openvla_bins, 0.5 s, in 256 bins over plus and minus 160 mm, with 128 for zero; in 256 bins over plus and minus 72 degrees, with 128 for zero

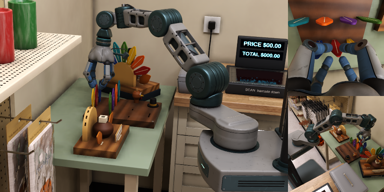R -186 -48 1937, -15 97 21, -80 1 -60, 30, tips 0 -24 157, 24 0 157, 0 24 157, -24 0 157. Camera 721, 4 -94 -33

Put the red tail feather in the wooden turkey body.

124 155 134 128 128 128 23 128 133 128 124 128 128 128 123 128 134 128 128
